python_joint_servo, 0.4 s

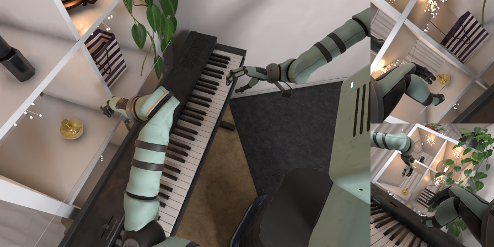R joints 108 105 -123 137 98 41 -23, 512 -217 854, 51 55 -66, 68 22 70, 33, tips 13 17 104, 18 63 106, 3 62 106. L joints 89 35 -42 93 57 -122 101, 710 112 916, 34 17 -93, -91 -18 -37, 37, tips 13 -14 104, 18 -64 106, 3 -64 106. Torso joints 99. Camera 328 261 1450, 34 -38 -86, -81 -59 -5
right.servo_j([1.882, 1.836, -2.148, 2.383, 1.710, 0.722, -0.399])
right.gripper.move(0.033)
right.move_thumb(0.013, 0.017, 0.104)
right.move_index(0.018, 0.063, 0.106)
right.move_middle(0.003, 0.062, 0.106)
left.servo_j([1.548, 0.613, -0.736, 1.617, 0.992, -2.121, 1.768])
left.gripper.move(0.037)
left.move_thumb(0.013, -0.014, 0.104)
left.move_index(0.018, -0.064, 0.106)
left.move_middle(0.003, -0.064, 0.106)
torso.move(0.099)

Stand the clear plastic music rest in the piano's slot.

right.servo_j([1.884, 1.837, -2.148, 2.383, 1.712, 0.720, -0.400])
right.move_thumb(0.013, 0.016, 0.104)
right.move_index(0.018, 0.062, 0.105)
right.move_middle(0.003, 0.061, 0.105)
left.servo_j([1.457, 0.590, -0.746, 1.906, 0.972, -2.418, 1.996])
left.gripper.move(0.038)
left.move_index(0.019, -0.064, 0.105)
left.move_middle(0.003, -0.065, 0.106)
